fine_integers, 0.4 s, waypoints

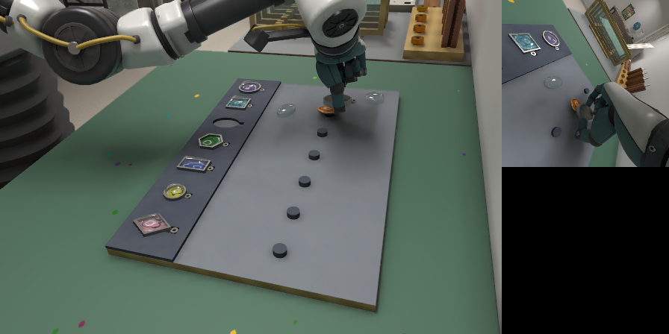R 634 -368 39, 19 -9 -98, 42 91 0, 16, tips 17 26 106, 18 68 108, 6 44 64, -10 42 57, -22 41 52. Base. Camera 308 -923 380, 23 78 -59, 94 -34 -8
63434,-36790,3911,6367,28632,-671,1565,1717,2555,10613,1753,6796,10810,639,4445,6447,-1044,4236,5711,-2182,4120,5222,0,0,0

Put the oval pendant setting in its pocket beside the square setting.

51277,-32321,3822,8583,28062,-967,67,1764,2765,10539,1763,6336,10623,638,4447,6437,-1016,4216,5718,-2148,4118,5222,-2,-2,0
